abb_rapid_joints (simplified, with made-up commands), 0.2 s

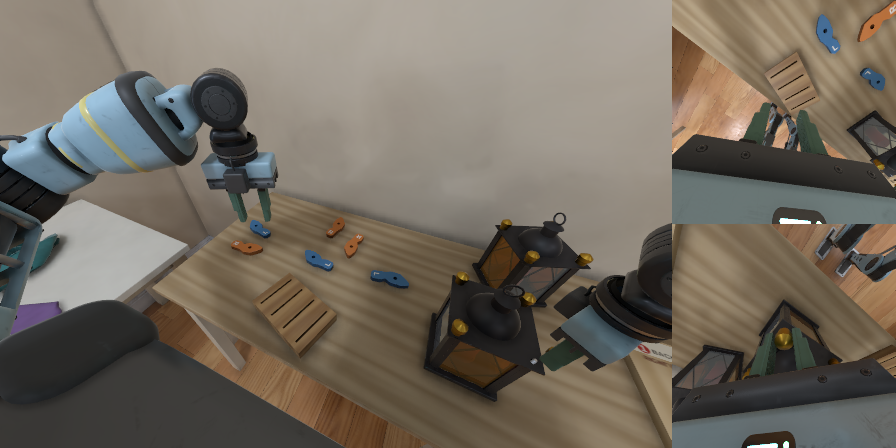R joints -32 136 50 120 106 -68 -163, 422 -225 221, 0 -1 -100, -73 68 0, 24. L joints 121 62 -80 111 100 -105 -103, 439 324 311, -1 0 -100, 44 -90 0, 38. Torso joints 443. Base. Head 23 40. Camera 171 34 592, 70 30 -65, 39 -92 0
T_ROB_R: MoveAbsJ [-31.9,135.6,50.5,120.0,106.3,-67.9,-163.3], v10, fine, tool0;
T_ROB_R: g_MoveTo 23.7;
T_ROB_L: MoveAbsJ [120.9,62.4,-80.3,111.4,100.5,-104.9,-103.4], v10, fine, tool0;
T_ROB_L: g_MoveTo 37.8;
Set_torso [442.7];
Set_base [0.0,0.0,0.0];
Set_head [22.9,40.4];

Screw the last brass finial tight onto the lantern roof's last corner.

T_ROB_R: MoveAbsJ [-33.0,135.6,51.4,119.9,105.5,-68.2,-163.0], v30, fine, tool0;
T_ROB_R: g_MoveTo 0.1;
T_ROB_L: MoveAbsJ [120.8,62.5,-80.3,111.5,100.5,-104.8,-103.4], v10, fine, tool0;
Set_base [0.0,-0.2,0.0];
